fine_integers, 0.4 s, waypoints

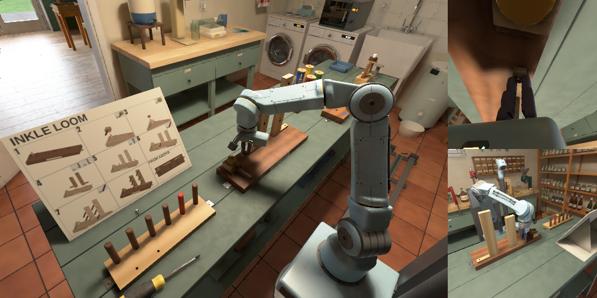R 515 40 53, -1 -5 -100, 92 39 -3, 10. Camera 139 576 601, 51 -57 -65, -72 -70 5
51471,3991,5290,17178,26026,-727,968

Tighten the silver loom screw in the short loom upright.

51484,3650,5288,26460,16297,-486,0
